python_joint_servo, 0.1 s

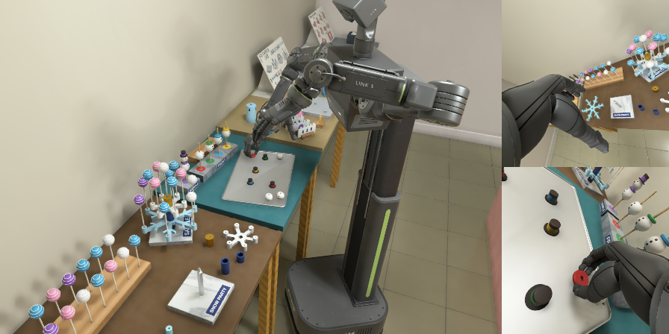R joints 25 74 -82 90 17 1 46, 357 -384 10, 0 0 -100, 87 49 0, 23, tips 13 23 103, 20 58 105, 5 58 105, -8 34 52, -18 33 47. L joints 18 114 2 117 103 -64 29, 428 375 532, 0 0 -100, -100 0 0, 81, tips 13 10 103, 18 -89 104, 3 -90 105, -11 -90 102, -24 -88 86. Torso joints 891. Base. Camera 638 1276 1058, -13 -82 -56, -99 16 0
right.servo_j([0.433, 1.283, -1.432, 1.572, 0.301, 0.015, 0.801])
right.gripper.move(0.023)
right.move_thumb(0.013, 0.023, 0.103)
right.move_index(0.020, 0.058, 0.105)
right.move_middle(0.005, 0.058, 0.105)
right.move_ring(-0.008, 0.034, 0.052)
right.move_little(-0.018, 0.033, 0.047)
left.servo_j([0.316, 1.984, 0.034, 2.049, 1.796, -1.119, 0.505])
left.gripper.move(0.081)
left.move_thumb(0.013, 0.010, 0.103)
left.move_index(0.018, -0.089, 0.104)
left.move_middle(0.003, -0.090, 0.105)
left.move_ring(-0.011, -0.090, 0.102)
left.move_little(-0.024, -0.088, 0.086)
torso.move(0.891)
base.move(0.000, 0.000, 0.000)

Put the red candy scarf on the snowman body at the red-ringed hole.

right.servo_j([0.545, 1.386, -1.436, 1.781, 0.389, -0.186, 0.870])
right.gripper.move(0.008)
right.move_thumb(0.013, 0.030, 0.102)
right.move_index(0.019, 0.054, 0.104)
right.move_middle(0.005, 0.054, 0.104)
right.move_ring(-0.008, 0.034, 0.050)
right.move_little(-0.017, 0.034, 0.045)
left.servo_j([0.315, 1.983, 0.034, 2.049, 1.796, -1.119, 0.504])
